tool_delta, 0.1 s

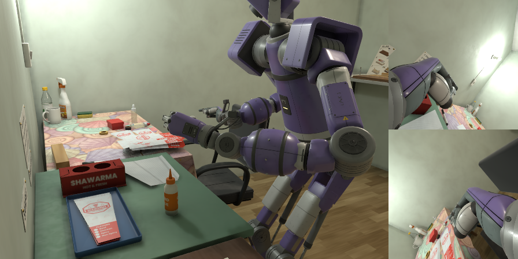R 30 347 1568, -93 4 35, 35 2 93, 0, tips 21 44 80, 17 48 125, 6 43 74, -10 40 67. L -67 224 956, -39 0 92, 86 36 37, 0, tips 21 -44 81, 17 -48 124, 6 -44 74, -10 -40 66. Base. Camera 458, 0 27 96, 100 1 0

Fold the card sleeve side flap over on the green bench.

R504450532522500496500t500500500i500500500m500500500r500500500 L499500500t500500500i500501500m500500500r500500500 B500500500
